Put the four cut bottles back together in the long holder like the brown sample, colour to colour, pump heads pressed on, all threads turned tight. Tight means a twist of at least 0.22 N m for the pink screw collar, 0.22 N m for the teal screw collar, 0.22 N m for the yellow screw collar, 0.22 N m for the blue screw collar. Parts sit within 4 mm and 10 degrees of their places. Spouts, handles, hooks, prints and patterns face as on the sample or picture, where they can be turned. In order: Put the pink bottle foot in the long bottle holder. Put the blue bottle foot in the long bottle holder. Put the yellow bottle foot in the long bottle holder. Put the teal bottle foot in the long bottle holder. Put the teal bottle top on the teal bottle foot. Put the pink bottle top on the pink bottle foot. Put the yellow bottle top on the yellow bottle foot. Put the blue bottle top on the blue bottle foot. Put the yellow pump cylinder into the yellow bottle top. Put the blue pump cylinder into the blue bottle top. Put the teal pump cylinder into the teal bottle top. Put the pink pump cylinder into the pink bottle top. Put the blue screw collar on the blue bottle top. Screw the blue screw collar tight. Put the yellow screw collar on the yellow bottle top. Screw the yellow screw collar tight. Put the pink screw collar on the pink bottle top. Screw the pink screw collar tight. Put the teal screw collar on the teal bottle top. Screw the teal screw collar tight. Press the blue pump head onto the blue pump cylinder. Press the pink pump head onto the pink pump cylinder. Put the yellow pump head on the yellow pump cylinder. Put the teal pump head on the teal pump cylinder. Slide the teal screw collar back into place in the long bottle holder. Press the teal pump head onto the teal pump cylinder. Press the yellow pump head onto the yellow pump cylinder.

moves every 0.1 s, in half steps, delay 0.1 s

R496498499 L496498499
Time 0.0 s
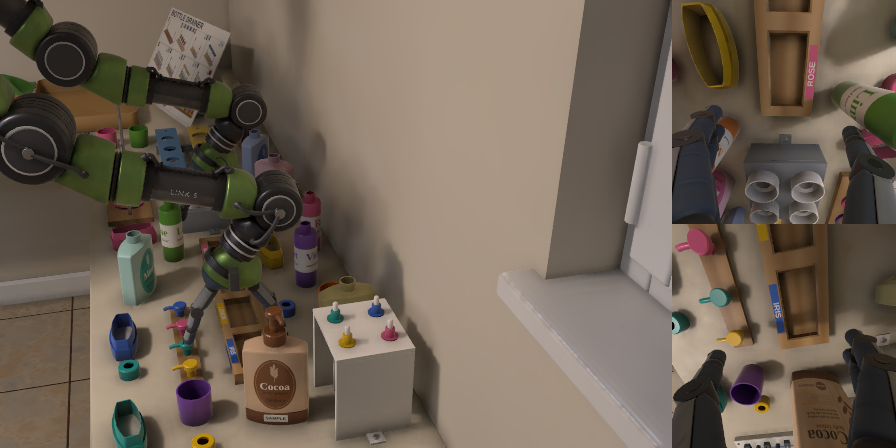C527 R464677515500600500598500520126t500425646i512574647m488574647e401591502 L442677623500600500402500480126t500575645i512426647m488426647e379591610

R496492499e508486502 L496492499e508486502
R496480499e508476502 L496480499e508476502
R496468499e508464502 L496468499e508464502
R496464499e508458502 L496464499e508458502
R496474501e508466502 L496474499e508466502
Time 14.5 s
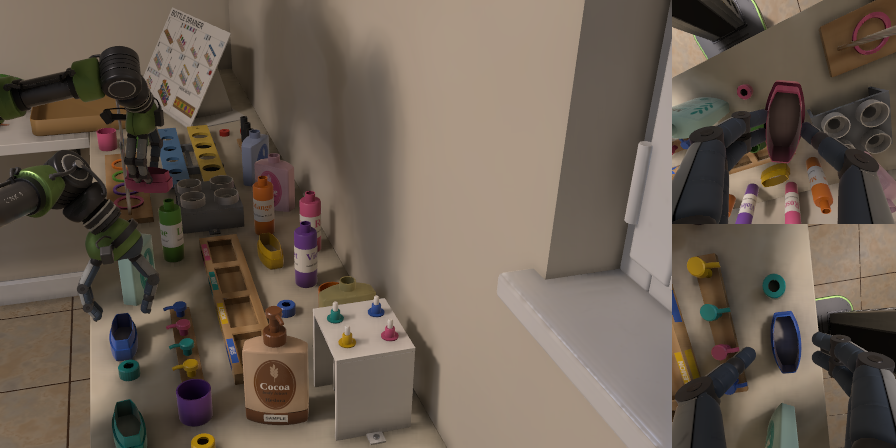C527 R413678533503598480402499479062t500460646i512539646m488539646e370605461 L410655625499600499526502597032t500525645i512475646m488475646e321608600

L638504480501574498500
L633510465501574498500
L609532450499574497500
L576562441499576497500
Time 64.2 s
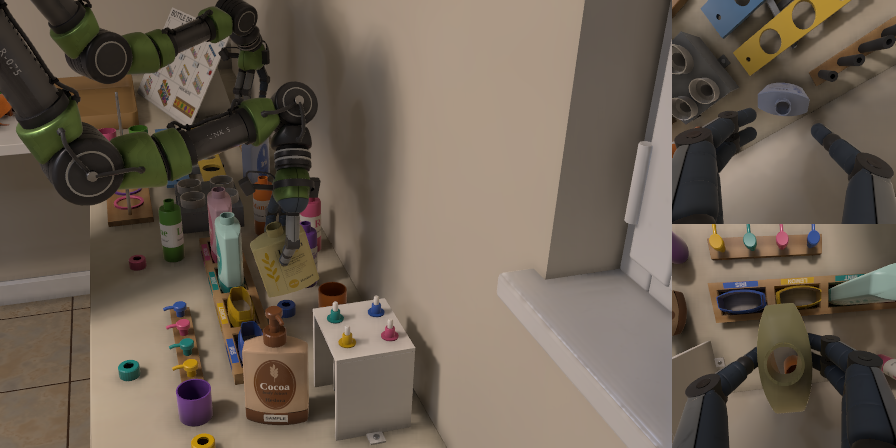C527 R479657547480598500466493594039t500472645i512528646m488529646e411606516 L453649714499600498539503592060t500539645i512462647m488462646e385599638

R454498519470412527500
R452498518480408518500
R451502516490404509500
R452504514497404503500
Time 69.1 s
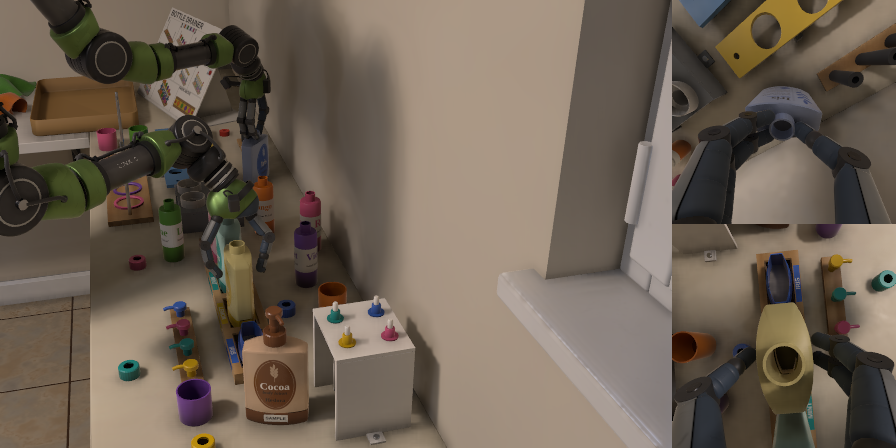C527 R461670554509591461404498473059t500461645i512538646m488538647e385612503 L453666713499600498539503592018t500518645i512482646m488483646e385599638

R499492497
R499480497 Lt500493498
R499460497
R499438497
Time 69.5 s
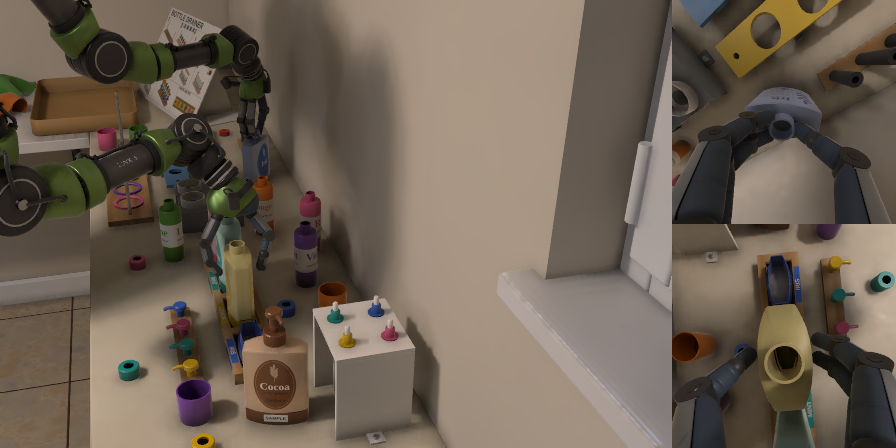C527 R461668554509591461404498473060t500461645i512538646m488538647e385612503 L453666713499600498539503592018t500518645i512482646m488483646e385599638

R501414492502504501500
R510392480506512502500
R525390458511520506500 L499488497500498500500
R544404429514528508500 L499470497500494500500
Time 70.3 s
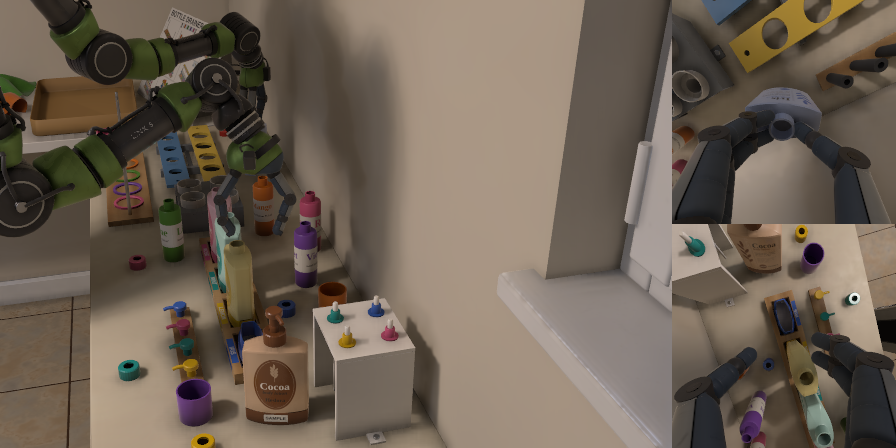C527 R472642537497596471400495495060t500461645i512538646m488538647e388612503 L453656712500600497528503596018t500518645i512482646m488483646e385599637

R576492375516532502500 L507386402500426500500t500491497i500508498m500507498
R576494375516534502500 L511406371500420500500t500490497
R576494375519534501500 L512434350500420500500i500509497
R577494375517534500500 L511458337501422498500m500508498
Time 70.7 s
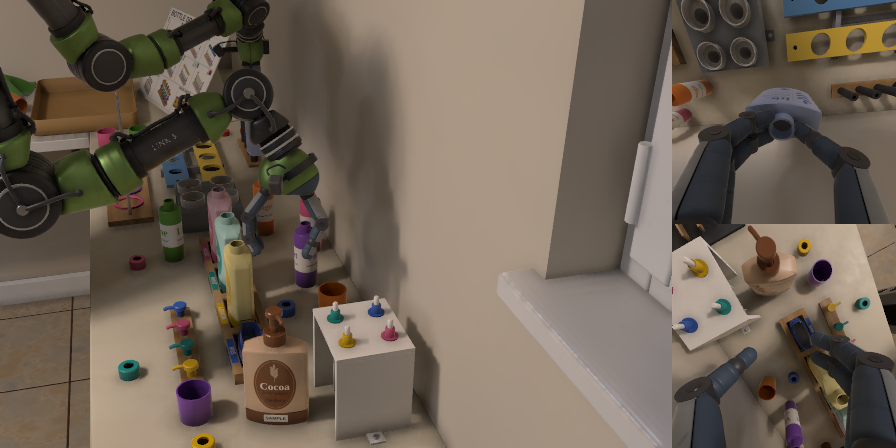C527 R487641514489598485402492516060t500461645i512538646m488538647e396611502 L455637692502600498480502598018t500517645i512482647m488483646e387601629

R576496375517534500500 L510472333504430489500
R576496375518534498500 L509478330511440476500
R573500380518532498500 L508480328513450460500
R570508390517530496500 L504482326513460443500
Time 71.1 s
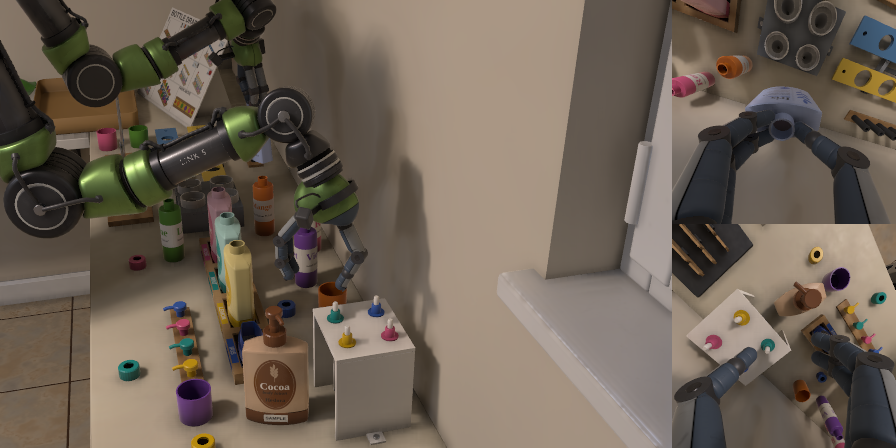C527 R500641493487599498407489534060t500461645i512538646m488538647e408609498 L457633664514599506445502584018t500517645i512482646m488484647e383606616

R558522421512524496500 L503482330506464429500
R536538462 L501484334493462418500
R519540496 L502484344472456417500
L502488360451448419500
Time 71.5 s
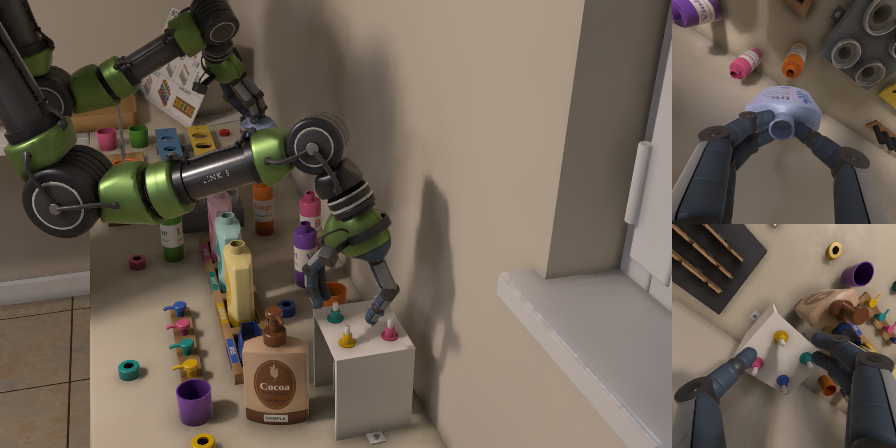C527 R508645483488599505411487543060t500461645i512538646m488538647e414606494 L459630639548587514435524572018t500517645i512482646m488484647e368611607

L503488375435444430500
L504490388421440444500
L506490395412438460500
R497500501 L506490400407436475500
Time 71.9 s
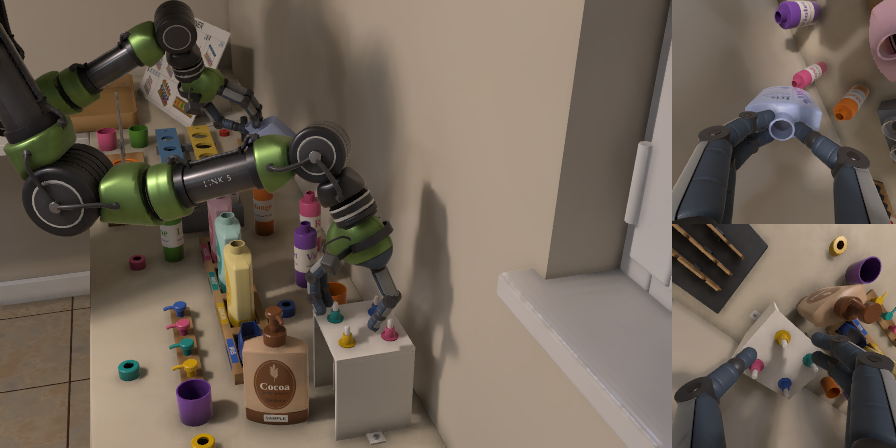C527 R508647484489599505411488543060t500461645i512538646m488538647e414606495 L461627616576564507436573524018t500517645i512482646m488484647e350613603

L505490401405436492500
L507488404404438506500
L508486400407438520500
L509484397409440536500
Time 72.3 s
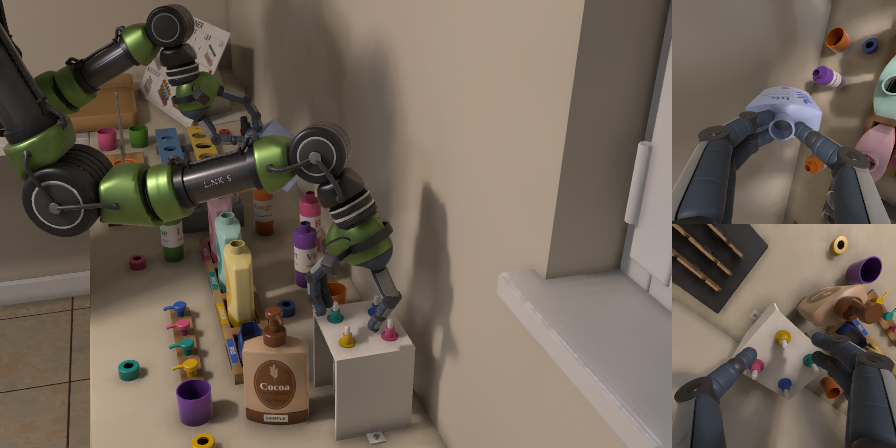C527 R508648484489599505411488543060t500461645i512538646m488538647e414607495 L462625599575566501441569459018t500517645i512482646m488484647e352613603

L511482382419442550500
L514480368428448567500
L516478352446454576500
L518476340465460581500
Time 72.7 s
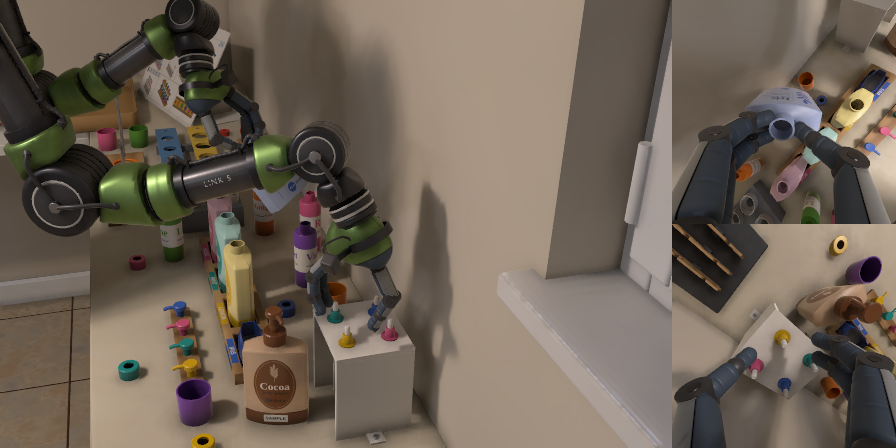C527 R508648484489599505411488543060t500461645i512538646m488538647e414607495 L464623581555583491445528421018t500517645i512482646m488484647e363612603

L519476332488464577500
L519476327503466570500
L516488329513462556500
L513506332514454542500
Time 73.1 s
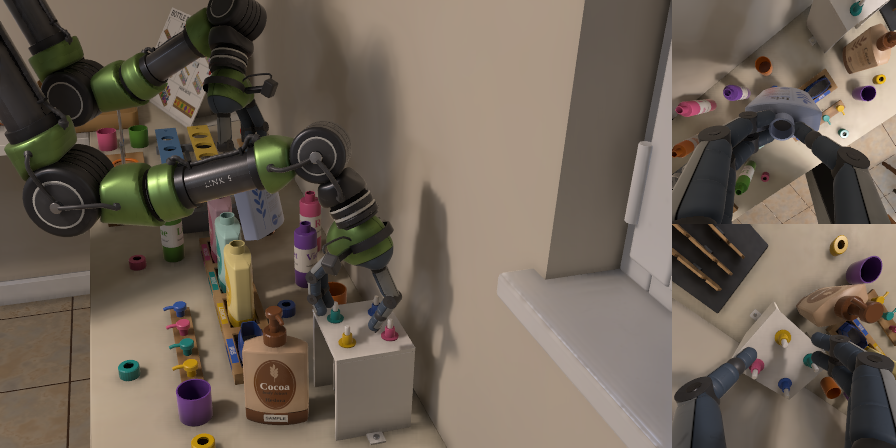C527 R509648484489599505411488543060t500461645i512538646m488538647e414607495 L467620553516598493458501409018t500517645i512482646m488484647e387604594

L509542352512442526500
L506584378506432513500
L503616418502430505500
R497496503500502500500 L500630455500432500500
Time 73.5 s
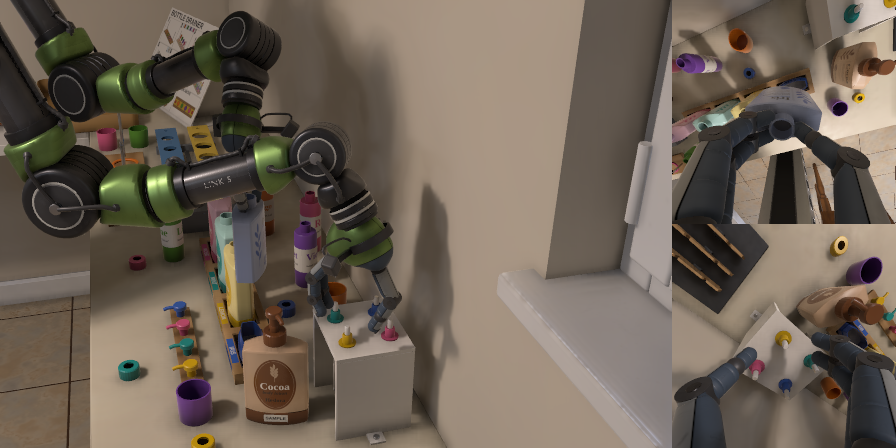C527 R508648484489599505411488543060t500461645i512538646m488538647e414607495 L469631527499600503496503400018t500517645i512482646m488484647e395598580

L500620483499442497500
L499602497497456497500
L497572501497472497500
L497540503
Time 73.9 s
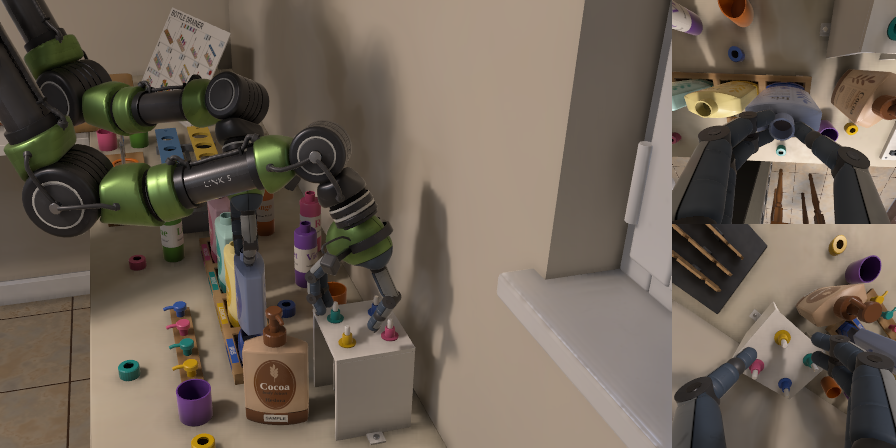C527 R508648484489599505411488544060t500461645i512538646m488538647e414607495 L469649525498600503525503403018t500517645i512482646m488484647e389601581

Lt500492497i500508497m500507497
Lt500494498i500507498m500505498
hold
Lt500493498i500506498
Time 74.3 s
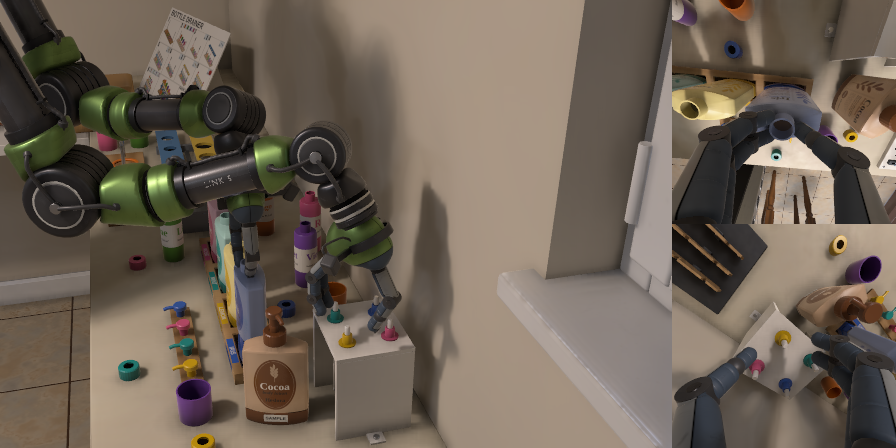C527 R509648484489599505411488544060t500461645i512538646m488538647e414607495 L469651525499600502527502404018t500518645i512482646m488484646e389602582

hold
R497498503
R496498505 L497500503
R497498507 L498500506
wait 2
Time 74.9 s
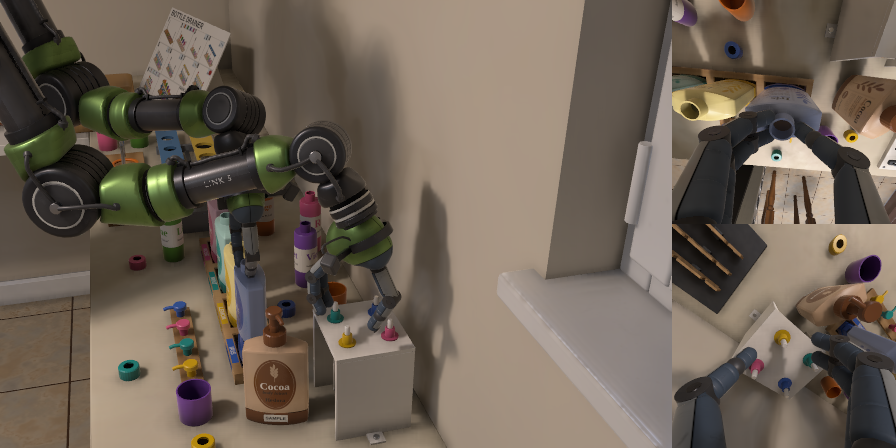C527 R508648484489599505411488544060t500461645i512538646m488538647e414607495 L469652525499600502527502404018t500518645i512482646m488484646e388602582

R497496501
hold
Rt500501500i500499500m500499500
R497502501t500509500i500491500m500491500 L496502500500502500500
R497508503t500512500i500488500m500488500 L494510500500504500500
R497516503t500512500i500488500m500488500 L494516500499504502500
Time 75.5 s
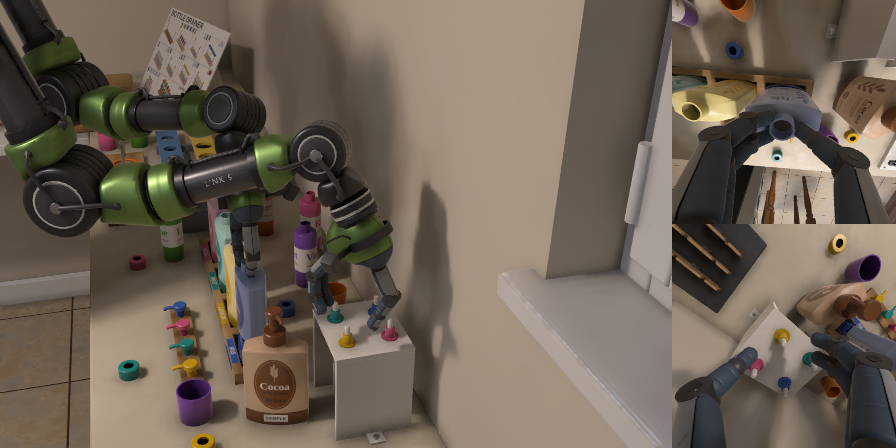C527 R509648485489599505411488544050t500466645i512533647m488533647e414607495 L469652525499600502526502404018t500518645i512482646m488484646e388602582

R496518505t500501500i500499500m500499500 L496518500499504502500
R497518503t500504499i500497499m500497499 L497518501
R497518503t500504500i500496500m500496500 L497520501500502500500
R497518503t500504500 L497520501
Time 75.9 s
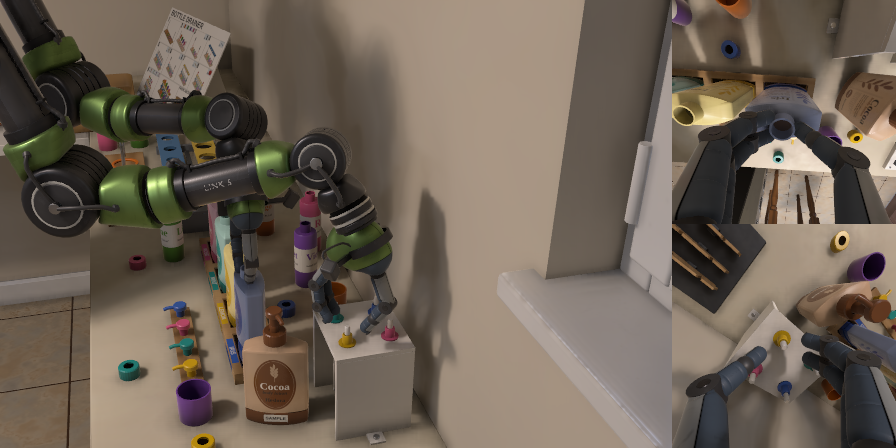C527 R509651485489599505411488544036t500473645i512526646m488526646e413607495 L469655525498600502524502403018t500518645i512482646m488484646e389602582

R497518503t500503501i500496501m500496501 L497520501
R497518503t500502500i500498500m500498500 L497514501
R497518501t500507498i500495498m500495498
R496518500t500502499i500498499m500497499
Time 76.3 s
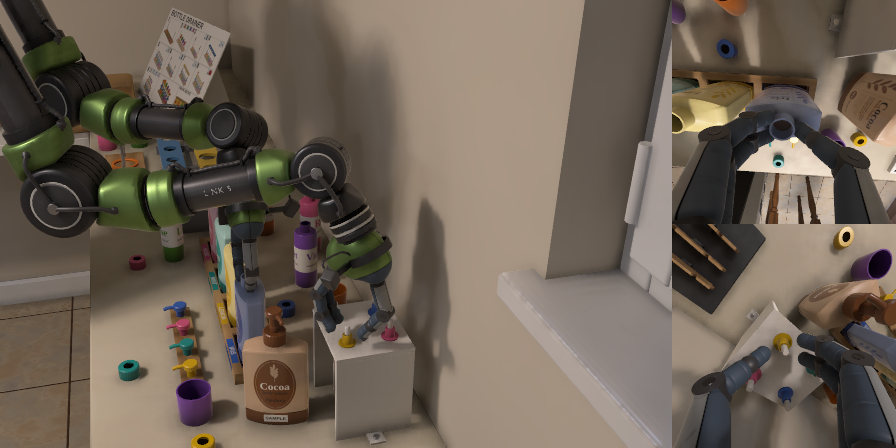C527 R508654485489599505411488544027t500478645i512522647m488522647e413607495 L469659525498600502524502403018t500518645i512482646m488484646e389602582

R497518501t500499501i500500501m500500501
R497514501i500501501m500501501
hold
hold
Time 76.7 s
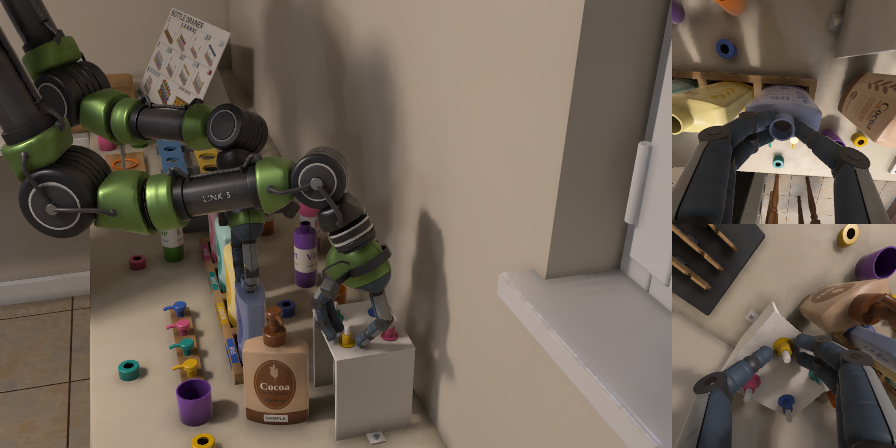C527 R508657485489599505411488544025t500479645i512521647m488521647e413607495 L469659525498600502524502403018t500518645i512482646m488484646e389602582

Rt500499501i500499500m500499500
Rt500504501i500495500m500495500 Lt500497499i500503499m500502499
L497500501t500501500i500499500m500499500
R495504502502498501500t500505500i500495500m500495500 Lt500502500i500498500m500498500
